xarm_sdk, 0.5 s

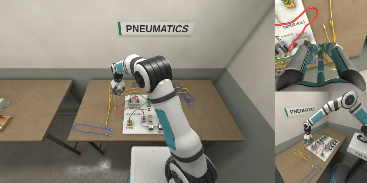R 594 346 220, -1 13 -99, 92 39 4, 9, tips 0 -8 143, 10 -2 145, 10 10 144, -10 12 144, -10 -3 145. Base. Camera 20 189 933, 64 0 -77, 0 -100 0
arm.set_servo_cartesian([593.8, 346.2, 220.0, 177.5, -6.8, 113.2])
arm.set_gripper_position(48)
arm.move_thumb(0.0, -8.4, 143.0)
arm.move_index(9.5, -1.9, 144.8)
arm.move_middle(9.7, 10.0, 144.3)
arm.move_ring(-9.9, 11.5, 143.5)
arm.move_little(-9.7, -2.5, 144.8)
base.move(0.0, 0.0, 0.0)

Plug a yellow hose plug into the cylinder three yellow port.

arm.set_servo_cartesian([683.0, 264.2, 227.0, 162.5, -8.8, 130.5])
arm.set_gripper_position(197)
arm.move_thumb(2.0, 17.6, 121.0)
arm.move_index(-33.5, 9.1, 96.7)
arm.move_middle(-23.4, -22.0, 93.3)
arm.move_ring(22.0, -18.6, 98.5)
arm.move_little(36.3, 6.5, 88.8)
